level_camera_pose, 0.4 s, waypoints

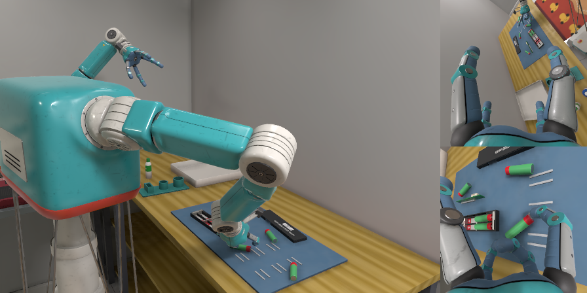R 68 572 992, 24 70 67, -24 71 -66, 67, tips 0 -98 106, 43 0 123, 0 -17 79, -43 0 124. L -292 112 1490, 66 57 -48, -70 25 -67, 126, tips 0 73 123, 73 0 123, 0 -73 123, -73 0 123. Camera 619, 0 27 96, 100 -1 0
R517643498524570567476571434067t500500500i500500500m500500500r500500500 L427528622566557452430525433126t500500500i500500500m500500500r500500500

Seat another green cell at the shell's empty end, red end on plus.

R518648499524570567475571434066t500499499i501500500
